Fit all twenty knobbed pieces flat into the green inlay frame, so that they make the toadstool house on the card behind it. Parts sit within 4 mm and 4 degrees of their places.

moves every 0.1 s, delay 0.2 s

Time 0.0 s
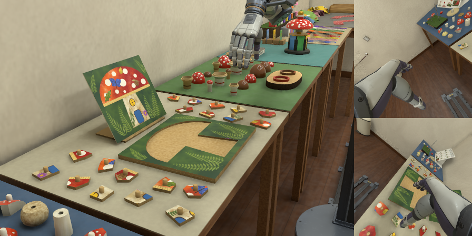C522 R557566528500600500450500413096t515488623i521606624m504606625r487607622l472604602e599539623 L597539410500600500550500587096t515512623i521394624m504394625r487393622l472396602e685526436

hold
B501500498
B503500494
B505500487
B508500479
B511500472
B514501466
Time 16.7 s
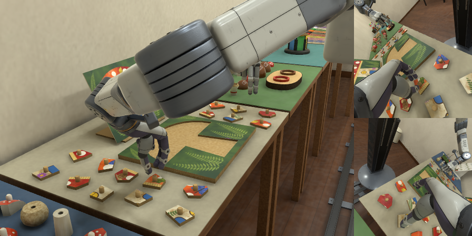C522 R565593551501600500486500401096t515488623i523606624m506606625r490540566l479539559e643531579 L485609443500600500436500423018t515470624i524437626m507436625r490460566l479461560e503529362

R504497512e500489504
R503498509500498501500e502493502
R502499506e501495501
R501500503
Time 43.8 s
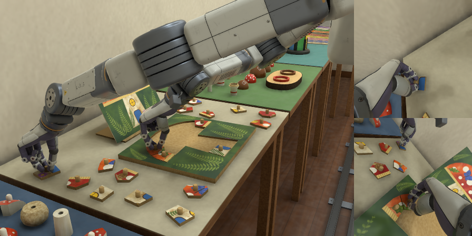C522 R484613481501600504403499525004t514534624i523555625m506552626r490541561l478541555e568558530 L415615457500600500594500466006t515465624i524443626m506445626r490460566l478461560e497533402

Li500502499r500500497
Lr500499498l500499498
Lr500499498
hold
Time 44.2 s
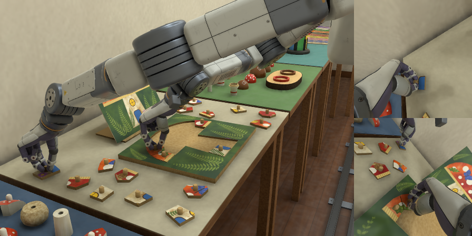C522 R483613481501600504403500525004t515534624i523555625m506552626r490541561l478541555e568558530 L415615457500600500594500466004t515463624i524442625m506446625r490460563l479461557e497533402

Rt500503500i500498500m500499500 L500497500
Rt500501500i500499500m500499500 L500492500
Rt500498500i500502500m500502500 L504486501500503500500
Rt500496500i500504500m500505500 L513480503500508501500
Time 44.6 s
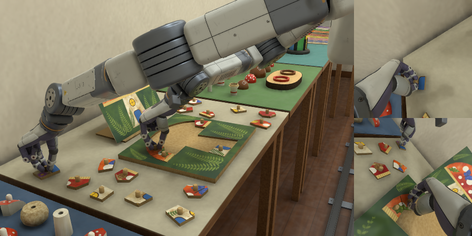C522 R483613481501600504403500525004t515534625i524555626m506552626r490541561l478541555e568558530 L415614457500600500594500466004t515463624i524442625m506446625r490459561l479460555e497533401

R501498499t500489499i501512500m500514500r500500501l500500501 L526478507500517501500
R501492499t500488500i500515500m500518500r500500502l500500502 L539480510499526501500e499483461
R504486503t500493500i500511500 L551486513498534501500e501486464
R509482511r500500502l500500502 L561491516498540501500e503489468
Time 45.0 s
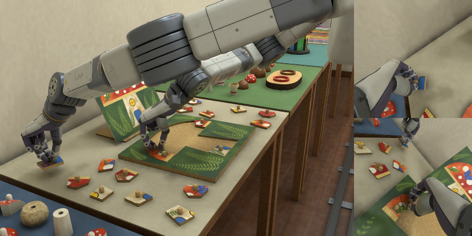C522 R484613481501600504403500525014t515529625i524560626m506557626r490541561l478541555e568558530 L419607459499600500590501456004t515463624i524442625m506446625r490459561l479460555e496529393

R517482522r500500502 L566496519498543501500e504493475
R526484534r500500502 L567498519498544501500e503496484
R533489545499499500500r500500502l500500501 L568500519497545501500e502499491
R536493555499498500500 L568500519497545501500e501502498
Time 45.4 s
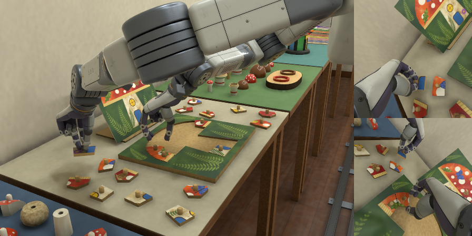C522 R487606484500600504403499525034t515522624i524571626m506571626r490541564l478540557e570557536 L442603464496600498556501417004t515463624i524442625m506446625r490459561l479460555e497524380

R534496562 L568501519496545500500e500505505
R528498565499498499500l501499501 L567500519496544500500e498504512
R520500567 L567501519495545500500
R511501569499498500500 L566501519495545500500
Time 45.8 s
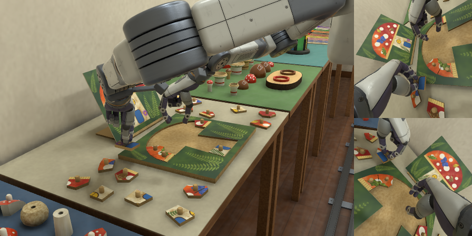C522 R501603505500600504403499523034t515522625i524571626m506571626r490541566l478540558e586555555 L469603471492600497498496400004t515463624i524442625m506446625r490459561l479460555e497524378

R501501569499498500500e528476528 L567501519494544499500
R491500570499498500500 L567500519494544499500
R480499570 L568500519494545500500
R471500566499499500500 L567500519493544500500i499503499m500501500e499502555
